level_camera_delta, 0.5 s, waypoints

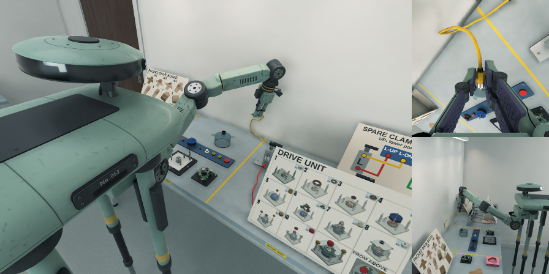R 280 466 952, -11 97 23, 14 25 -96, 14. Base. Camera 681, 1 55 84, 100 -2 0

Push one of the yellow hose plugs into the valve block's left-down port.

R500410510514595517493 B500500500
